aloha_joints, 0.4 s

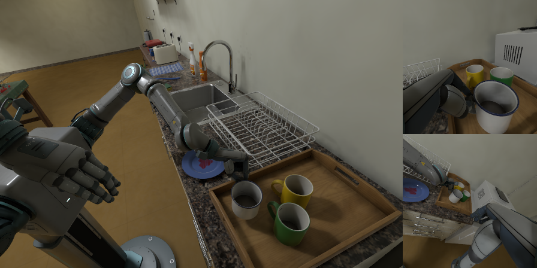R joints 156 59 83 123 74 117 -157, 354 -132 313, 0 0 -100, 100 4 0, 93, tips 15 -10 122, 21 103 119, 4 105 123, -13 105 119, -28 101 98. L joints 129 28 49 97 -103 -46 131, 675 41 111, 32 -43 -84, -91 -39 -14, 0, tips 13 -43 120, 18 -51 120, 7 -32 70, -8 -29 64, -16 -31 56. Torso joints 764. Camera 633 -332 593, -15 78 -61, 99 11 -11
[2.246, 0.483, 0.847, 1.689, -1.798, -0.804, 2.294, 0.00, 0.013, -0.043, 0.120, 0.018, -0.051, 0.120, 0.007, -0.032, 0.070, -0.008, -0.029, 0.064, -0.016, -0.031, 0.056, 2.720, 1.033, 1.444, 2.146, 1.284, 2.046, -2.737, 1.00, 0.015, -0.010, 0.122, 0.021, 0.103, 0.119, 0.004, 0.105, 0.123, -0.013, 0.105, 0.119, -0.028, 0.101, 0.098, 0.764]

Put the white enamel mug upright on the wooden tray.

[2.185, 0.486, 0.818, 1.710, -1.944, -0.782, 2.407, 0.00, 0.024, -0.074, 0.102, 0.024, -0.024, 0.105, 0.007, -0.032, 0.070, -0.008, -0.029, 0.063, -0.016, -0.031, 0.057, 2.721, 1.033, 1.444, 2.146, 1.284, 2.046, -2.738, 1.00, 0.015, -0.010, 0.122, 0.021, 0.103, 0.119, 0.004, 0.105, 0.123, -0.013, 0.105, 0.119, -0.028, 0.101, 0.098, 0.764]
